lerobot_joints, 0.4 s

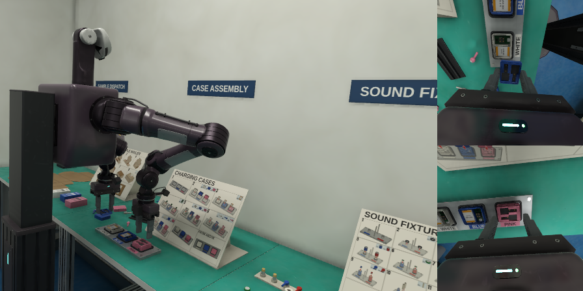R joints 78 53 -123 137 -64 -35 -12, 217 -185 71, 0 0 -100, 0 -100 0, 57. L joints 82 14 -118 134 -73 -26 113, 193 66 94, 0 0 -100, -100 7 0, 44. Torso joints 786. Base. Camera -441 -1076 550, 76 64 -12, 65 -75 8
{"right_j1.pos": 78.4, "right_j2.pos": 53.2, "right_j3.pos": -122.9, "right_j4.pos": 137.2, "right_j5.pos": -63.6, "right_j6.pos": -34.9, "right_j7.pos": -12.5, "right_grip.pos": 52, "left_j1.pos": 82.2, "left_j2.pos": 14.4, "left_j3.pos": -118.4, "left_j4.pos": 133.7, "left_j5.pos": -72.7, "left_j6.pos": -26.1, "left_j7.pos": 113.1, "left_grip.pos": 40, "t1.pos": 786.0, "forward.pos": 0.0, "left.pos": 0.0, "turn_left.pos": 0.0}

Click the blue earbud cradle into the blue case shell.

{"right_j1.pos": 85.8, "right_j2.pos": 70.3, "right_j3.pos": -122.9, "right_j4.pos": 135.4, "right_j5.pos": -63.3, "right_j6.pos": -26.4, "right_j7.pos": -31.0, "right_grip.pos": 52, "left_j1.pos": 88.9, "left_j2.pos": -7.3, "left_j3.pos": -113.8, "left_j4.pos": 117.9, "left_j5.pos": -69.3, "left_j6.pos": -11.8, "left_j7.pos": 122.1, "left_grip.pos": 33, "t1.pos": 785.5, "forward.pos": -0.1, "left.pos": 0.0, "turn_left.pos": 0.0}
